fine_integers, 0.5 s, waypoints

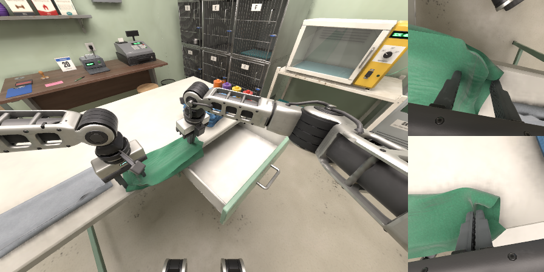R 508 51 862, 16 16 -98, 68 -73 -1, 2. L 343 217 857, 2 2 -100, -68 73 0, 45. Base. Head 0 43. Camera 123 0 1241, 73 0 -68, 0 -100 0
50816,5139,86189,-28254,-11181,-3127,219,34329,21735,85709,-11420,28951,195,4529,0,0,0,-12,7493

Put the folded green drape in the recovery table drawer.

50817,5139,86185,-28256,-11191,-3130,0,31453,23757,85847,-11447,28948,210,4521,-1,-1,-1,-2,7475
